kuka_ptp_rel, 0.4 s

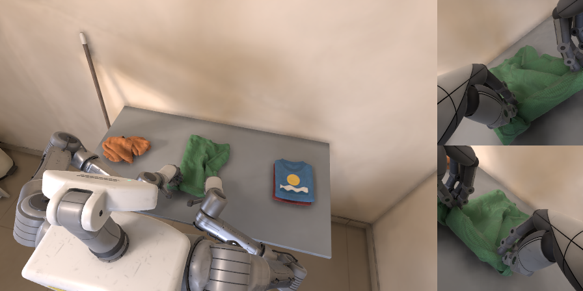R joints 14 35 -58 136 -7 -84 62, 458 -100 72, 13 9 -99, 98 16 15, 0, tips 19 50 132, 32 58 135, 7 60 136, -11 52 132. L joints 57 44 -102 133 -1 -83 109, 473 51 71, 13 -10 -99, -97 18 -15, 0, tips 19 -54 131, 26 -65 137, 6 -58 134, -11 -54 131. Torso joints 822. Base. Camera -73 -248 1104, 60 13 -79, 22 -98 1

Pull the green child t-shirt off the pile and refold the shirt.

R: PTP_REL {A1 -3.90, A2 -0.31, A3 -2.48, A4 -0.61, A5 -2.02, A6 0.31, A7 0.22}
L: PTP_REL {A1 -3.48, A2 -1.74, A3 -1.66, A4 -0.25, A5 -0.45, A6 -1.19, A7 0.31}
